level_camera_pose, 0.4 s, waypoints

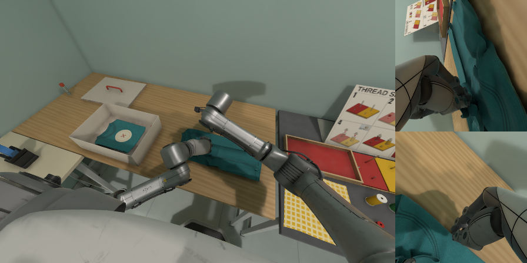R 76 596 483, -4 97 -24, 16 24 96, 0, tips 18 45 134, 25 55 136, 7 54 135, -11 55 131. L 18 609 399, -3 67 75, -100 0 -3, 0, tips 18 -48 134, 26 -55 136, 3 -54 135, -11 -51 131. Base. Head 18 52. Camera 655, 0 79 61, 100 0 0
R519649371496597476516524596000t500500500i500500500m500500500r500500500 L505652350497567575400500497000t500500500i500500500m500500500r500500500 B500500500 E500500

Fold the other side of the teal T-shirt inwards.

R516650371t500504499i499497499 L504652349497566575400500497000t506460475i492525487m502512493r500499500
